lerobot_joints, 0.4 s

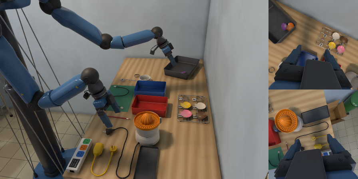R joints -8 11 112 -3 -103 7, 545 -160 1061, 34 0 -94, 0 -100 0, 94. L joints 21 43 59 0 -73 -1, 731 462 1066, 44 16 -88, 34 -94 0, 81. Torso joints 816. Base. Camera 892 -838 1700, -27 79 -55, 96 28 -7
{"right_j1.pos": -8.1, "right_j2.pos": 11.0, "right_j3.pos": 111.6, "right_j4.pos": -3.0, "right_j5.pos": -102.8, "right_j6.pos": 6.9, "right_grip.pos": 100, "left_j1.pos": 20.7, "left_j2.pos": 42.6, "left_j3.pos": 58.7, "left_j4.pos": 0.3, "left_j5.pos": -73.3, "left_j6.pos": -1.0, "left_grip.pos": 86, "t1.pos": 815.7, "forward.pos": 0.0, "left.pos": 0.0, "turn_left.pos": 0.0}

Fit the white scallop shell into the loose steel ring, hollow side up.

{"right_j1.pos": -8.0, "right_j2.pos": 10.9, "right_j3.pos": 111.8, "right_j4.pos": -2.9, "right_j5.pos": -102.8, "right_j6.pos": 6.8, "right_grip.pos": 100, "left_j1.pos": 20.6, "left_j2.pos": 42.3, "left_j3.pos": 59.3, "left_j4.pos": 0.2, "left_j5.pos": -73.6, "left_j6.pos": -0.9, "left_grip.pos": 86, "t1.pos": 815.7, "forward.pos": 56.2, "left.pos": 32.3, "turn_left.pos": -6.8}
